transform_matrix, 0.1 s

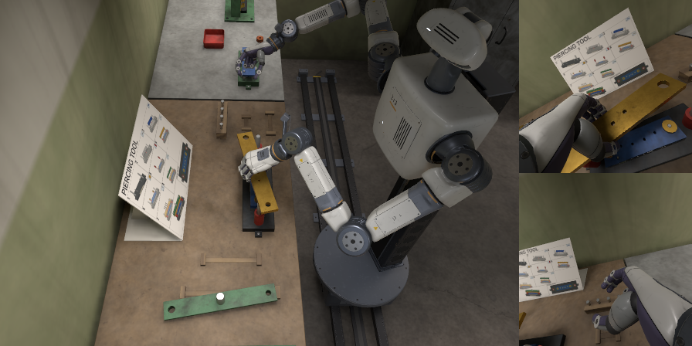R 434 -521 225, 44 63 -64, 82 -58 0, 50, tips 15 14 124, 23 79 125, 7 80 126, -10 40 66, -21 39 59. L 522 -109 169, 0 -17 -99, -98 18 -3, 47, tips 17 -14 125, 20 -77 126, 4 -73 126, -12 -73 122, -28 -71 110. Base. Camera 788 676 1219, -21 -58 -79, -96 28 4
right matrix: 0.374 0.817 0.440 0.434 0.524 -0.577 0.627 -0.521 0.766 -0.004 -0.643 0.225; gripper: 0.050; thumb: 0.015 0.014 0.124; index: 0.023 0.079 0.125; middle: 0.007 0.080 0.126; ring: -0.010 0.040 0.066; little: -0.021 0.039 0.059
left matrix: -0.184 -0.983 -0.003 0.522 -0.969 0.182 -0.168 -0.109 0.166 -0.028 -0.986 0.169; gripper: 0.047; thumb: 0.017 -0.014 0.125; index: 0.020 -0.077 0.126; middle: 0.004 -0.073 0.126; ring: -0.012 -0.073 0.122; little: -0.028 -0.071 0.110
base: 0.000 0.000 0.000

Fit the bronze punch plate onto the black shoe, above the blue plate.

right matrix: 0.372 0.816 0.441 0.433 0.524 -0.577 0.626 -0.521 0.766 -0.002 -0.643 0.226; thumb: 0.015 0.015 0.124; ring: -0.010 0.041 0.066; little: -0.022 0.039 0.059
left matrix: -0.309 -0.951 -0.025 0.508 -0.936 0.309 -0.166 -0.129 0.166 -0.028 -0.986 0.173; gripper: 0.032; thumb: 0.018 -0.048 0.115; index: 0.020 -0.056 0.121; middle: 0.004 -0.063 0.122; ring: -0.013 -0.068 0.120; little: -0.027 -0.071 0.109
